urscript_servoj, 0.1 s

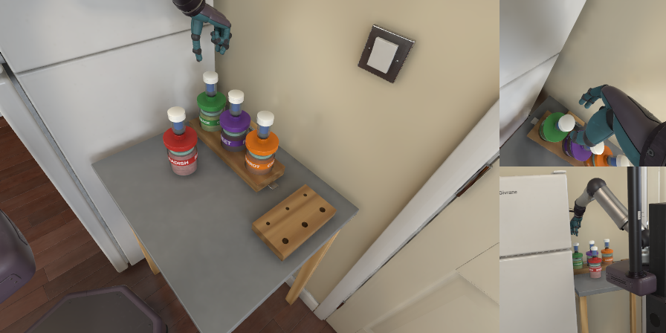R joints -26 43 -42 72 35 39 -10, 718 9 278, 0 0 -100, 99 -16 -1, 57, tips 14 11 125, 24 82 126, 6 82 126, -10 40 62, -22 39 56. Torso joints 702. Camera 171 -468 630, 58 34 -74, 57 -82 7
servoj([-0.4453, 0.7516, -0.7398, 1.2491, 0.6058, 0.6847, -0.1747])
rq_move(104)
set_thumb([0.014, 0.011, 0.125])
set_index([0.024, 0.082, 0.126])
set_middle([0.006, 0.082, 0.126])
set_ring([-0.010, 0.040, 0.062])
set_little([-0.022, 0.039, 0.056])
set_torso([0.702])

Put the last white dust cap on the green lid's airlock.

servoj([-0.4485, 0.7340, -0.7559, 1.2170, 0.5845, 0.7341, -0.1546])
set_index([0.024, 0.083, 0.126])
set_middle([0.006, 0.083, 0.125])
set_ring([-0.010, 0.040, 0.064])
set_little([-0.021, 0.039, 0.058])
